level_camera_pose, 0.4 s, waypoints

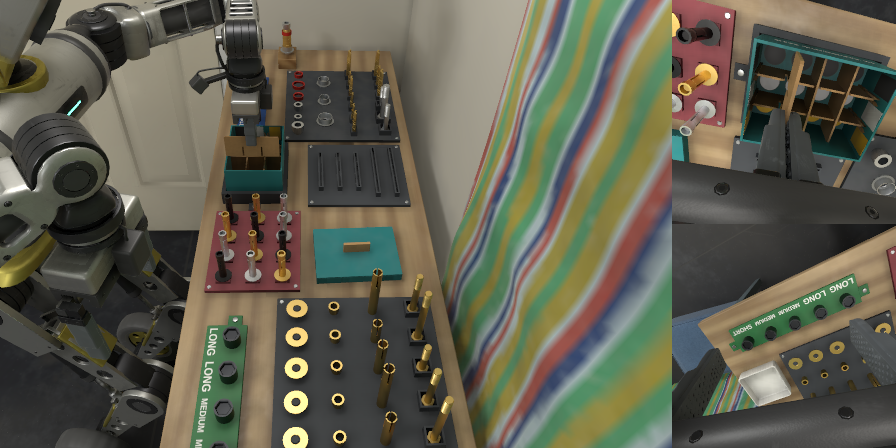R -221 507 352, 0 100 0, 17 0 99, 110. L -142 652 848, 0 100 0, -3 0 100, 1. Base. Camera 777, 3 72 69, 100 -4 0
R445627338500600500517500599110 L464663462500600500497500600001 B500500500

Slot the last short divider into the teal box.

L465669462500600500496500600000
